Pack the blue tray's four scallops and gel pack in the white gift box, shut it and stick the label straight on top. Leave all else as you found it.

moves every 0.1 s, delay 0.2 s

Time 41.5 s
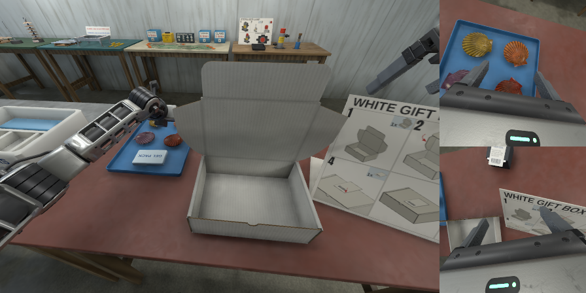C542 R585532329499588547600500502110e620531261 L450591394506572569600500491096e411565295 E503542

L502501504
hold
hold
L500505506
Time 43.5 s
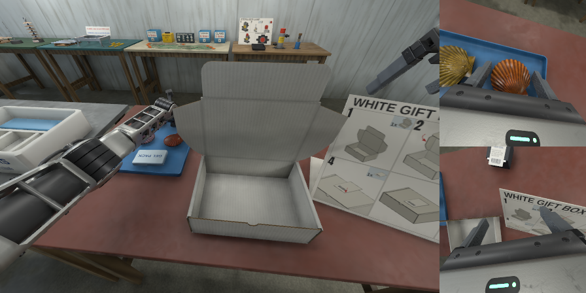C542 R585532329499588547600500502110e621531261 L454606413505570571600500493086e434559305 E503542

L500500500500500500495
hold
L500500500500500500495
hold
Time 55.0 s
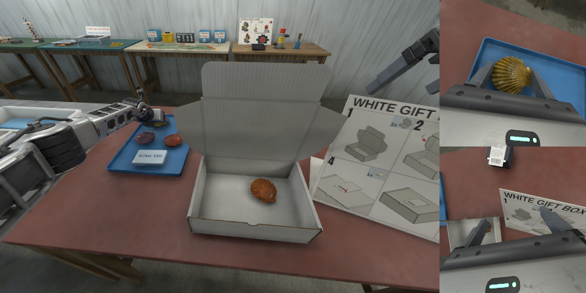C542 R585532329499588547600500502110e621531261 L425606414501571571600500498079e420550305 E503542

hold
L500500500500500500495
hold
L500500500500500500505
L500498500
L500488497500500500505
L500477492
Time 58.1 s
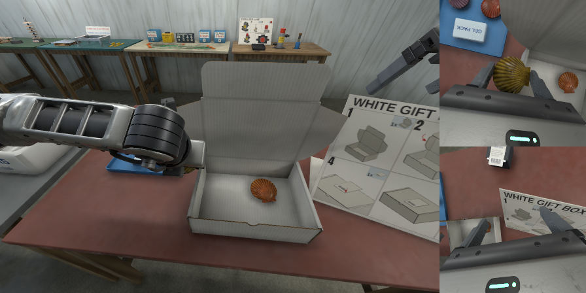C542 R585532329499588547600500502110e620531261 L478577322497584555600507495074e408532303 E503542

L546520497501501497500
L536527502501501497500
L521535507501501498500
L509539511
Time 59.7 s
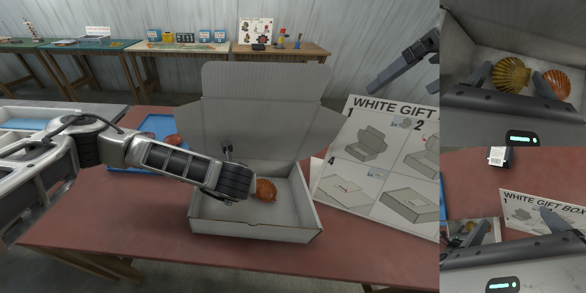C542 R585532329499588547600500502110e621531261 L506605327504582557600500492089e434547309 E503542

L500488498
L500475495
L499464493
L496459493
L485460493499497499500
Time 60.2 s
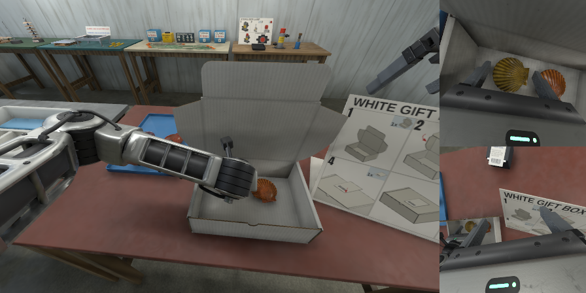C542 R585532329499588547600500502110e620531261 L506600326504582557600500492089e434545309 E503542

L473466493499494499503
L460479495498492499500e469487494
L451490497497490499500
L445497499497488499500
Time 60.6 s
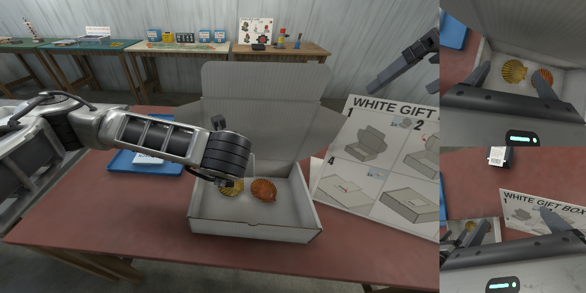C542 R585532329499588547600500502110e620531261 L500584323503582557600499496092e428538310 E503542

L445499501497487500503
L445500504497487500500
L446502508497486499500
L447503513498485499500e460496472
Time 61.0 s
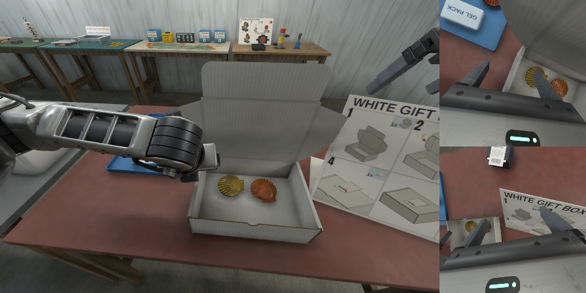C542 R585532329499588547600500502110e621531261 L478581322495585553599498513095e409536303 E503542

L449504519498485499500
L453505526498484499500
L456507531497483499500
L461508536497483500500
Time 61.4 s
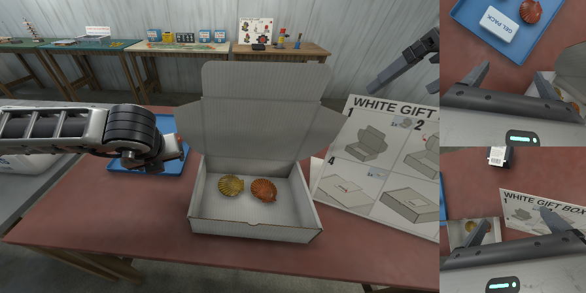C542 R585532329499588547600500502110e620531261 L455582328486587548594497533095e391535291 E503542

L466508540498483500500
L472507544499484500500
L477507546499484499500e514499514
L482507548499484499500
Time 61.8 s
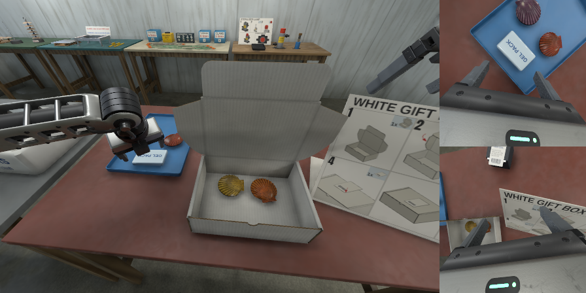C542 R585532329499588547600500502110e620531261 L438585343475589539583498556095e387536287 E503542

L485506550499485500500
L488506550498486500500
L489505547499486499500
L492504536500489499500
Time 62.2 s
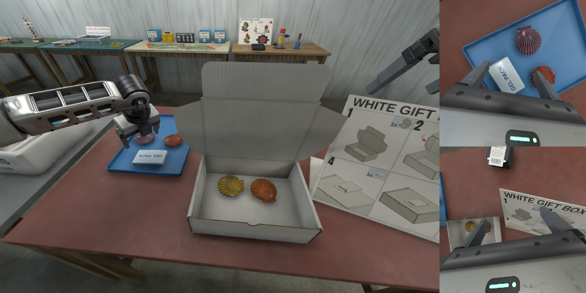C542 R585532329499588547600500502110e621531261 L429589363468590530567499574095e396536295 E503542

L496503524500493500500
L499501513
hold
hold
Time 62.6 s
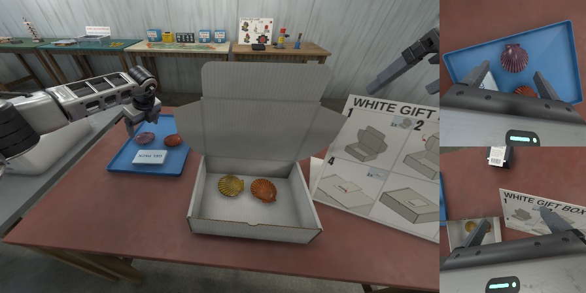C542 R585532329499588547600500502110e621531261 L424591378465591522554500584095e409537303 E503542

hold
L497510503
L492520506
L490527508
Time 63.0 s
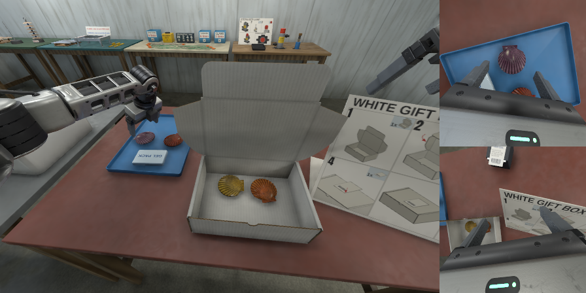C542 R585532329499588547600500502110e621531261 L424591380464591523554500584095e410537304 E503542

L490528508
L490526507
L492521506
L495512503
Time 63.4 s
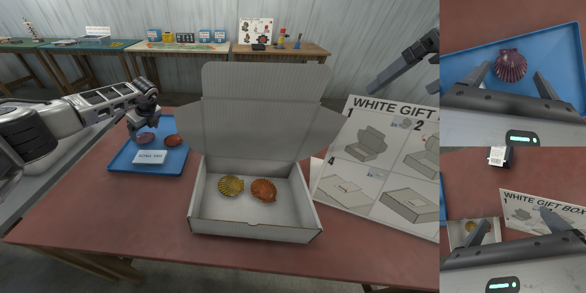C542 R585532329499588547600500502110e621531261 L420602383464591523554500584095e413543304 E503542

hold
L500500500
hold
L500500500500500500495
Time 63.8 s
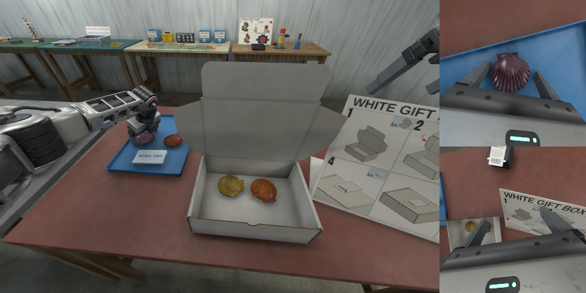C542 R585532329499588547600500502110e621531261 L418607384464591523554500584095e414544305 E503542

hold
L500500500500500500495
hold
L500500500500500500495
hold
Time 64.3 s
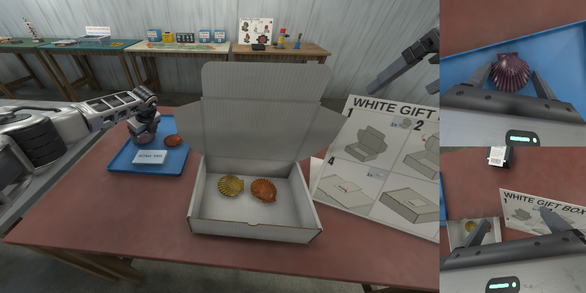C542 R585532329499588547600500502110e621531261 L418607384464591523554500584085e414544305 E503542

L500500500500500500495
hold
L500500500500500500495
hold
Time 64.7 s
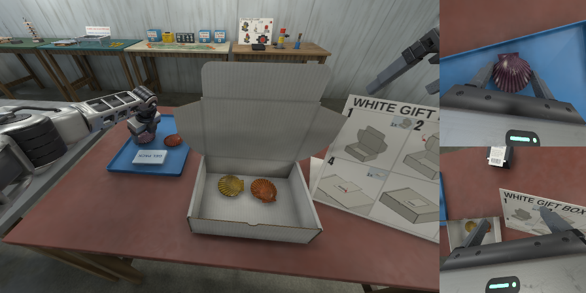C542 R585532329499588547600500502110e621531261 L418607384464591523554500584077e414544305 E503542

hold
L500500500500500500495
hold
L500500500500500500505
hold
L500498500500500500505
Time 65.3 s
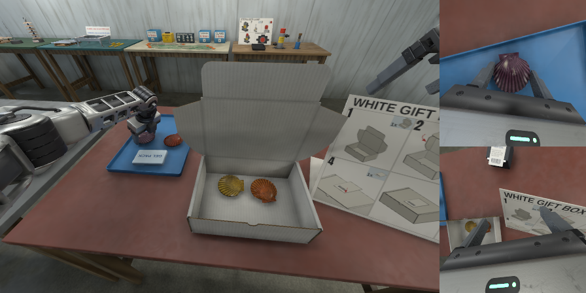C542 R585532329499588547600500502110e621531261 L418607384464591523554500584072e414544305 E503542

L502488499
L504477497500500500505
L507471491500502499500
L509472484499505499500
L512478473499511498500
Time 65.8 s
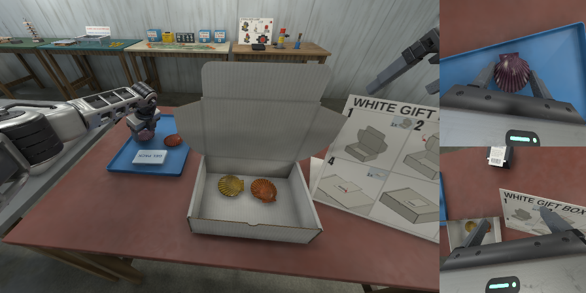C542 R585532329499588547600500502110e621531261 L419602383464591523554500584072e413542304 E503542

L515484462498516497500
L516488456498517496500
L517490456498518496500
L519491457497518497500
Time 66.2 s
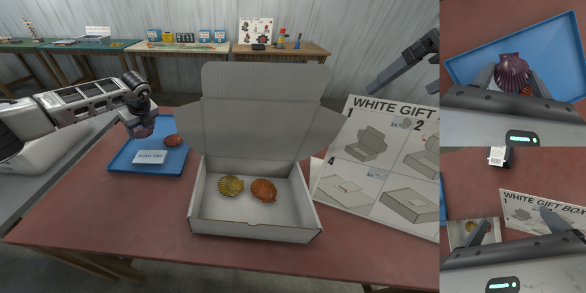C542 R585532329499588547600500502110e621531261 L425592370472592528568499573071e396538295 E503542

L522490457497518498500e480492482
L526490457497518498500
L529490458497519498500
L532490459498519499500
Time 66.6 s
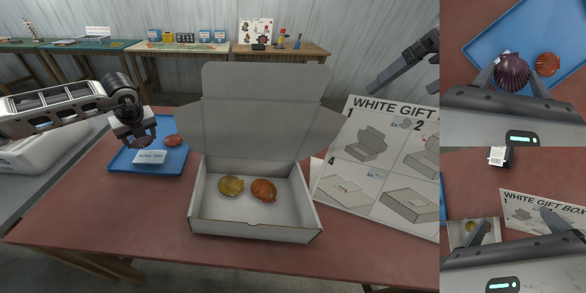C542 R585532329499588547600500502110e620531261 L434587352483594531585498553071e387535287 E503542

L535490461498518500500
L539490463497517500500
L541491465497517501500
L543492467496518501500
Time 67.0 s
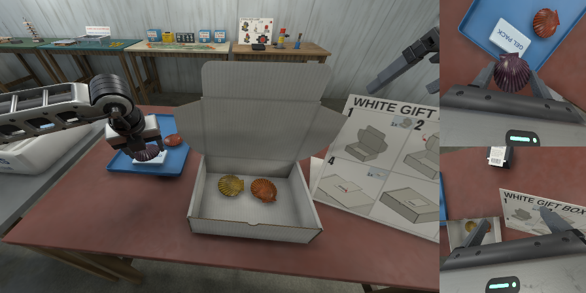C542 R585532329499588547600500502110e621531261 L445583336492595532595498531071e386534286 E503542

L544493469496518501500
L546494471495517501500e532494526
L547496473494517501500
L548497476493517501500
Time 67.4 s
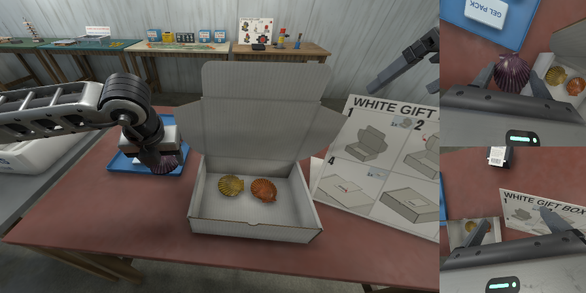C542 R585532329499588547600500502110e620531261 L464579322498596528600500505071e394533294 E503542

L548498478493517501500
L549501479493517501500
L548505480493516501500
L541516484493514501500
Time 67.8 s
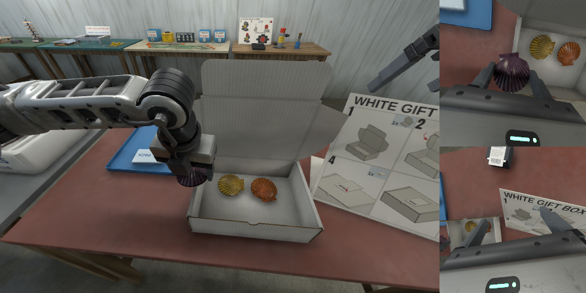C542 R585531329499588547600500502110e620530261 L484577311502598519598502480071e411531305 E503542

L531527488495511500500
L518536495497506499500
L507540499
L501537501
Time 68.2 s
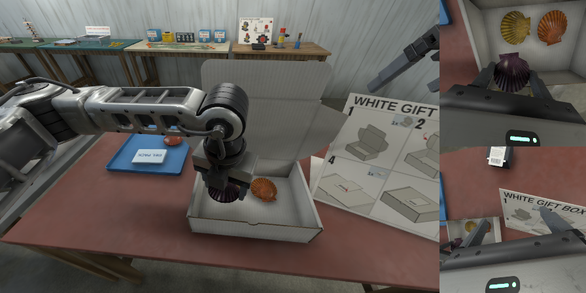C542 R585531329499588547600500502110e620530261 L501584304503600509592501460071e429535310 E503542

L500530502
L500524502
L501519502
L500511501
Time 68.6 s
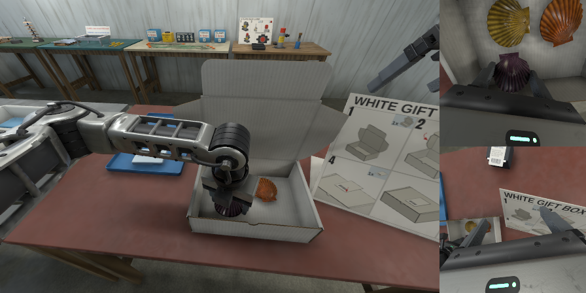C542 R585531329499588547600500502110e620530261 L503600304504600508591500459071e430545309 E503542

L500503500500500500515
hold
hold
hold
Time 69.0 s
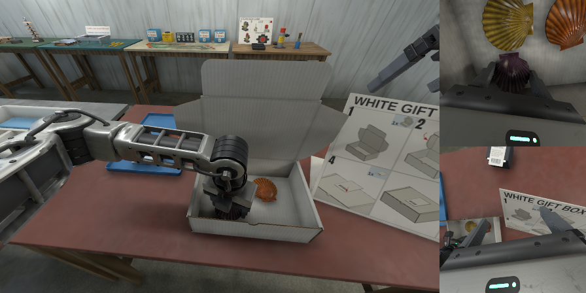C542 R585531329499588547600500502110e620530261 L503604305504600508591500459084e430546309 E503542

hold
hold
hold
L500488500
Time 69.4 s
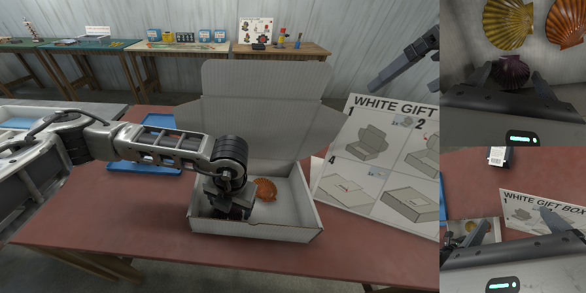C542 R585531329499588547600500502110e620530261 L503604305504600508591500459086e430546309 E503542

L500475500
L499464500e500478503
L496460500501500500500
L487460503503499499500
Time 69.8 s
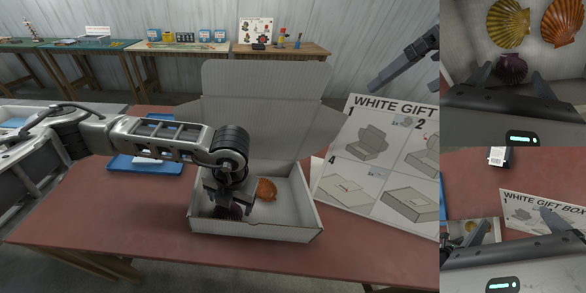C542 R585531329499588547600500502110e620530261 L503596305504600508591500459086e430541309 E503542

L476466507505498498504
L464476513507497497500
L456487516508496497503
L452494519509496497500
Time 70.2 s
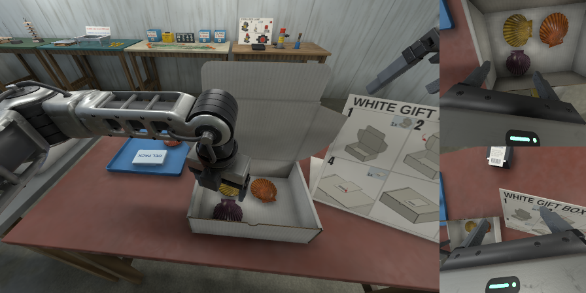C542 R585532329499588547600500502110e620531261 L496582307506599514592500460090e424535309 E503542

L451496521509496496500
L452498523508497497500
L454500526507497498500
L456502530505497499500
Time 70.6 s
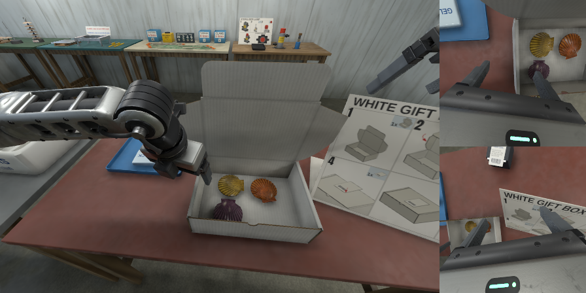C542 R585532329499588547600500502110e620531261 L476579315510596527594499466093e401533299 E503542

L458504533504497500503e472499471
L462507536e482498479
L467508540501498501500
L473509544501497500500
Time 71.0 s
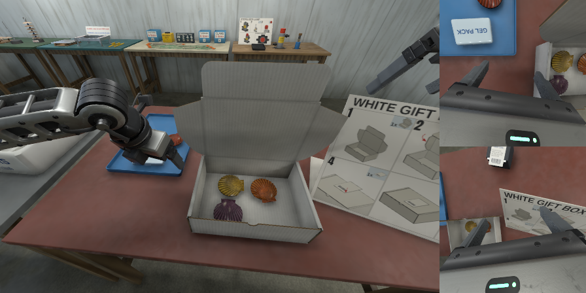C542 R585532329499588547600500502110e621531261 L457581328510594534595500470096e385534285 E503542

L481510547502496500500
L490511550503496500500
L498512551503495499500
L504511551504495499500
